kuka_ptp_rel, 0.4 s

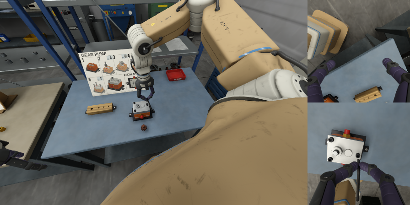R joints 113 31 -125 105 -65 14 -87, 382 -269 152, -3 -2 -100, -36 -93 3, 0, tips 0 -8 145, 0 8 146. L joints 114 29 -116 102 -71 17 12, 402 235 191, 1 -2 -100, 86 50 0, 97, tips 0 57 146, 0 -56 146. Torso joints 597. Base. Head -41 52. Camera 74 -50 599, 46 -40 -79, -66 -75 0

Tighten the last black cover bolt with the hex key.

R: PTP_REL {A1 -0.49, A2 -0.26, A3 -0.04, A4 -0.53, A5 0.04, A6 -0.09, A7 0.61}
L: GRIP(96.6)
